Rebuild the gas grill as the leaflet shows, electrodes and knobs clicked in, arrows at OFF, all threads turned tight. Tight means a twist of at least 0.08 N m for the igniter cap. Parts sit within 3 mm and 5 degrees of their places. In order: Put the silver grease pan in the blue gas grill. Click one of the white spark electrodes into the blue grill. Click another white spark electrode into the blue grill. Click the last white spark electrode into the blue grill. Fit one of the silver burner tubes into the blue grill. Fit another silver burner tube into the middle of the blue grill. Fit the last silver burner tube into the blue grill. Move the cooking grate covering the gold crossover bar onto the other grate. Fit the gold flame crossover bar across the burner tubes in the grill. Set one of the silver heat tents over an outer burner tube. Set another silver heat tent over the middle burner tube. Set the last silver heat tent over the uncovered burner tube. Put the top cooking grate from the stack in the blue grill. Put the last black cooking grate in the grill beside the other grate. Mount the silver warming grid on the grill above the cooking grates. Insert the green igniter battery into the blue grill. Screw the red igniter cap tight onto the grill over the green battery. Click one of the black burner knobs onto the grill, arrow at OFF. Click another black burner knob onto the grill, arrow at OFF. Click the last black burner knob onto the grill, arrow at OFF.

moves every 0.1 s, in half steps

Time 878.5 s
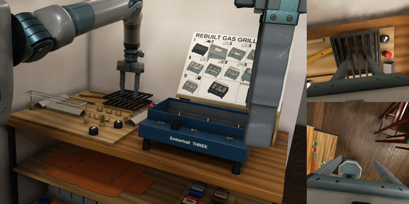C516 R532524338500600500471500404128e460471294 L475597622500600500591500459064e471488548

hold
L497504500501500501500
L496516501504500501500
L496520501
L496518501
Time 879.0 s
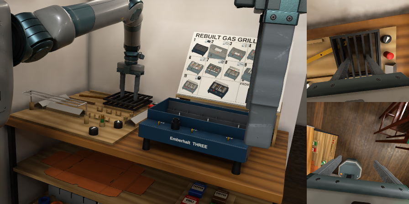C516 R532524338500600500471500404128e460471294 L475600623499600501591501459064e471489548

L499512499
L497508497
hold
hold
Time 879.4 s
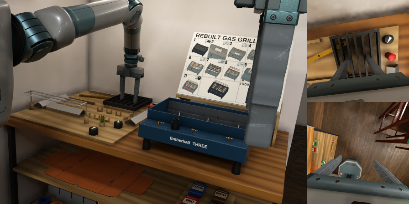C516 R532524338500600500471500404128e460471294 L475603623500600501591501459064e471491549

L496494499
hold
hold
L497498500501502501510
L497498500501502501507
